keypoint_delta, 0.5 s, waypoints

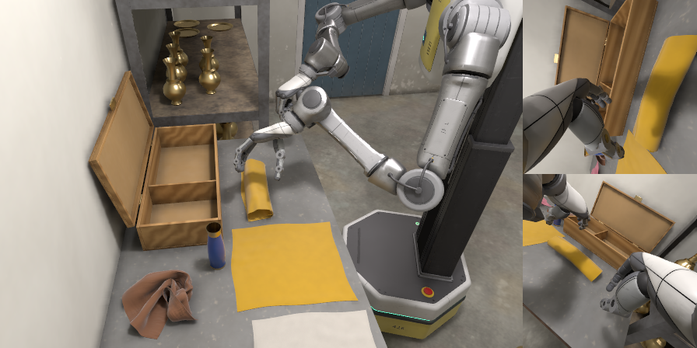R 89 609 1073, -2 98 -19, -94 -9 -33, 7, tips 16 34 134, 16 68 135, 7 47 80, -11 44 71. L -9 616 806, -22 81 -54, 96 7 -29, 87, tips 10 1 133, 25 -102 135, 7 -103 135, -11 -104 131. Base. Camera 742, 0 61 79, 100 0 0

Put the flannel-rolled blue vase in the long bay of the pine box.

R500500500495500499504501502t499500500i500500500m500500500r500500500 L469503496519550634521533564t500500500i500500500m500500499r500500500
